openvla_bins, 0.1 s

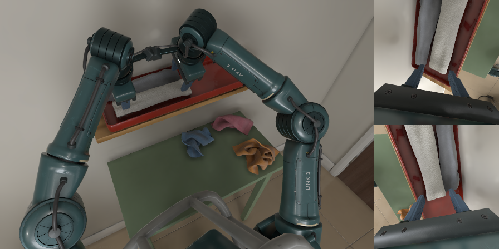R -21 -139 642, -21 26 94, -40 -90 16, 60. L -178 -81 590, -21 26 94, 39 91 -16, 60. Base. Camera 836, -1 -67 -75

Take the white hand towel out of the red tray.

128 128 128 128 128 128 140 128 128 128 127 128 126 138 128 128 128
